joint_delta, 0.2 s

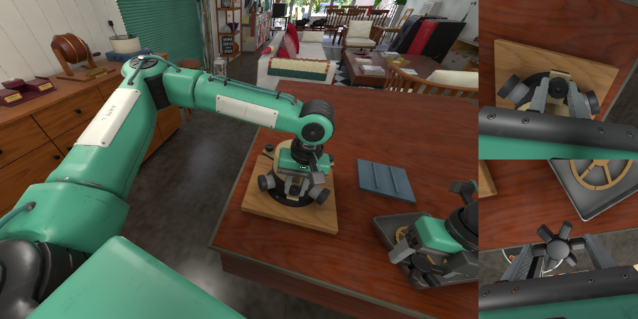R joints 101 57 -96 132 -84 88 -116, 427 -222 145, 1 1 -100, 18 -98 -1, 79. L joints 104 28 -98 113 101 -84 -82, 487 54 158, 0 0 -100, -24 97 0, 28. Torso joints 567. Base. Camera 131 37 557, 66 34 -67, 46 -89 0

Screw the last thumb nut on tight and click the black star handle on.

R500500500500500500500491 L483505520504491487235472 B500500500
